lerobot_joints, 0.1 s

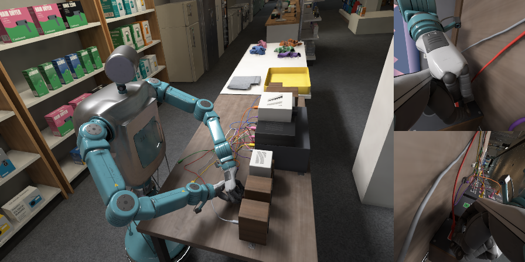R joints 62 39 -90 92 -27 -14 19, 591 -87 44, 90 6 -44, -6 100 0, 0, tips 19 40 105, 20 49 106, 7 44 63. L joints 76 5 -94 62 60 -25 -36, 605 -91 41, 61 -3 -79, 4 100 -1, 12, tips 18 -27 106, 17 -66 108, 6 -43 73. Torso joints 300. Base. Camera 738 -779 830, -34 78 -52, 94 33 -12
{"right_j1.pos": 62.3, "right_j2.pos": 38.8, "right_j3.pos": -90.0, "right_j4.pos": 91.6, "right_j5.pos": -27.4, "right_j6.pos": -13.7, "right_j7.pos": 19.5, "right_grip.pos": 0, "right_thumb_x.pos": 18.9, "right_thumb_y.pos": 39.6, "right_thumb_z.pos": 105.0, "right_index_x.pos": 19.8, "right_index_y.pos": 48.9, "right_index_z.pos": 106.1, "right_middle_x.pos": 6.6, "right_middle_y.pos": 44.0, "right_middle_z.pos": 63.0, "left_j1.pos": 75.5, "left_j2.pos": 4.8, "left_j3.pos": -93.9, "left_j4.pos": 62.2, "left_j5.pos": 59.6, "left_j6.pos": -24.8, "left_j7.pos": -35.6, "left_grip.pos": 13, "left_thumb_x.pos": 17.8, "left_thumb_y.pos": -27.3, "left_thumb_z.pos": 106.0, "left_index_x.pos": 17.4, "left_index_y.pos": -66.2, "left_index_z.pos": 107.6, "left_middle_x.pos": 6.2, "left_middle_y.pos": -43.3, "left_middle_z.pos": 73.2, "t1.pos": 300.4, "forward.pos": 0.0, "left.pos": 0.0, "turn_left.pos": 0.0}

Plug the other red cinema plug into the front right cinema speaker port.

{"right_j1.pos": 62.3, "right_j2.pos": 38.7, "right_j3.pos": -90.0, "right_j4.pos": 91.4, "right_j5.pos": -27.4, "right_j6.pos": -13.7, "right_j7.pos": 19.5, "right_grip.pos": 0, "right_thumb_x.pos": 21.9, "right_thumb_y.pos": 65.1, "right_thumb_z.pos": 86.1, "right_index_x.pos": 25.3, "right_index_y.pos": 26.4, "right_index_z.pos": 86.7, "right_middle_x.pos": 6.6, "right_middle_y.pos": 45.0, "right_middle_z.pos": 63.0, "left_j1.pos": 75.4, "left_j2.pos": 5.0, "left_j3.pos": -93.8, "left_j4.pos": 62.7, "left_j5.pos": 59.1, "left_j6.pos": -24.9, "left_j7.pos": -35.1, "left_grip.pos": 13, "left_thumb_x.pos": 17.9, "left_thumb_y.pos": -27.4, "left_thumb_z.pos": 105.9, "left_index_x.pos": 17.3, "left_index_y.pos": -66.5, "left_index_z.pos": 107.7, "left_middle_x.pos": 6.2, "left_middle_y.pos": -43.9, "left_middle_z.pos": 73.8, "t1.pos": 300.4, "forward.pos": 0.1, "left.pos": 0.0, "turn_left.pos": 0.0}
